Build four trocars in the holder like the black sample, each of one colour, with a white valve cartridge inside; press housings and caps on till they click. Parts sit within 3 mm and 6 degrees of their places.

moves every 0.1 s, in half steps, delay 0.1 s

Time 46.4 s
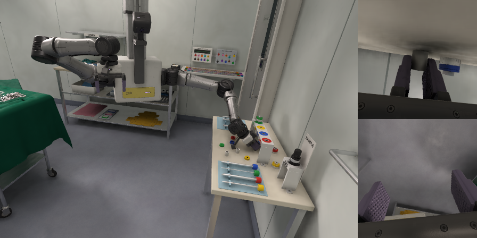C526 R429572465500600500405500468094e352539491 L626660508578561487517500599020e583597588

L472472505
L463460508
L457460512
L442468526
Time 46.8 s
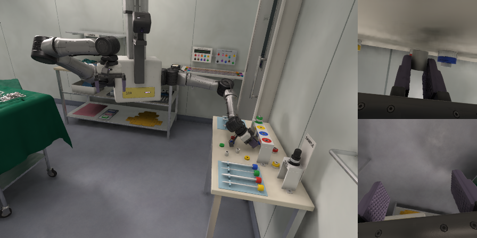C526 R429572465500600500405500468094e352539491 L621655509578561487517500599020e584595591

L430482543e506484538
L421496554
L419506560
L420514562
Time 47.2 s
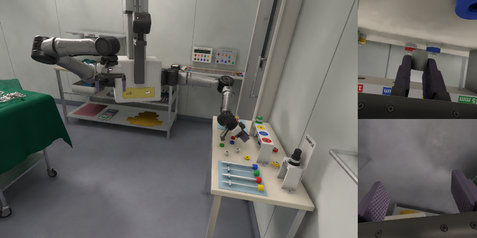C526 R429572465500600500405500468094e352539491 L608650516578561486517500599020e585592598

L422516562
L423518558
L429518555
L442522544
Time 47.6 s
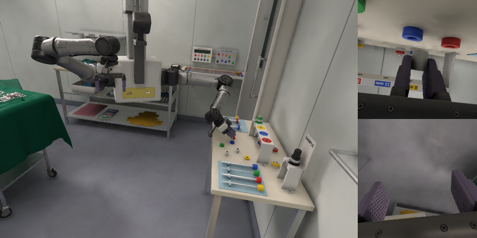C526 R429572465500600500405500468094e352539491 L591653529578561486517500599020e585594605

L459524532
L477528516
L491526507
L498518500
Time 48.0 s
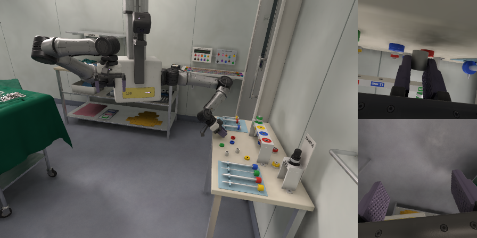C526 R429572465500600500405500468094e352539491 L582657536578561487517500599020e585596606

hold
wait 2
L502500500500500500514
hold
hold
